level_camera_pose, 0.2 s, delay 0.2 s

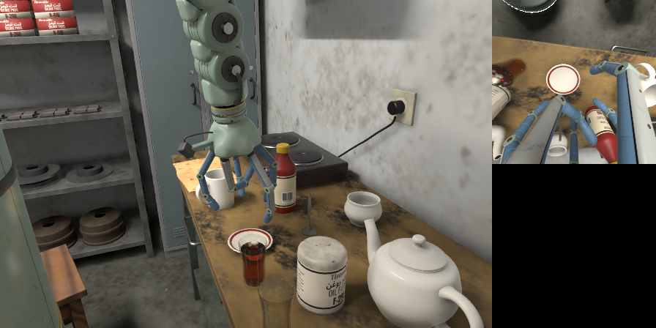R -17 331 622, 9 98 17, 48 -19 86, 82, tips 0 45 124, 57 -19 191, 29 39 192, -29 39 192, -57 -19 191. Camera 413, -2 36 93, 100 4 0
R496583406509598517548481586082t500500500i500500500m500500500r500500500l500500500

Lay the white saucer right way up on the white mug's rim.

R500590404513598516560479577082t500500498m500501500r500501500
